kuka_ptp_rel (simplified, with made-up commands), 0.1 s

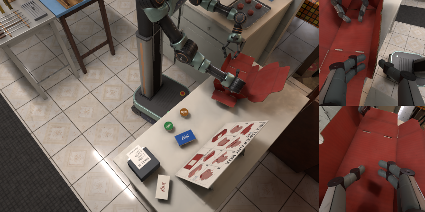R joints 29 -9 47 33 -84 -24, 515 -3 863, -14 64 -75, 93 35 13, 29, tips 0 -24 146, 12 23 147, -12 21 146. L joints -10 13 100 51 -77 6, 405 159 882, 20 -62 -76, -98 -18 -11, 29, tips 0 24 145, 12 -22 147, -12 -22 146. Torso joints 852. Base. Camera 587 -953 2024, -27 41 -87, 83 56 1

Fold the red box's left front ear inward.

R: PTP_REL {A1 0.07, A2 0.04, A3 -0.14, A4 0.06, A5 0.04, A6 -0.05}
R: GRIP(38.0)
L: PTP_REL {A1 1.65, A2 0.23, A3 -1.33, A4 0.28, A5 -0.50, A6 -0.01}
L: GRIP(29.3)
